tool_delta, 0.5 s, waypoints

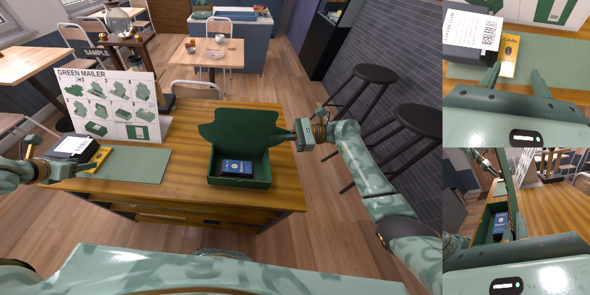R 186 396 353, -96 24 14, 12 -10 99, 2. L -500 461 279, 5 77 64, 98 8 -17, 62. Base. Head 6 53. Camera 1347, 0 80 61, 100 0 0

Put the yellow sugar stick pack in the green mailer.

R497500500500500501498 L499475538500494500500
